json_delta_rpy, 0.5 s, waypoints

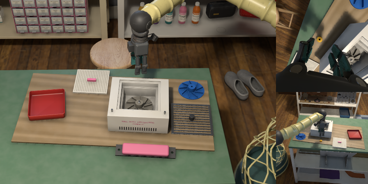R 809 -71 123, 1 0 -100, -34 94 -1, 56. Base. Camera 718 1304 1332, 5 -71 -70, -100 -8 2

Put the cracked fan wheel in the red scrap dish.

{"arm": {"position": {"x": -9.0, "y": 78.6, "z": 13.7}, "rotation": {"roll": -0.1, "pitch": 0.0, "yaw": 7.2}}}
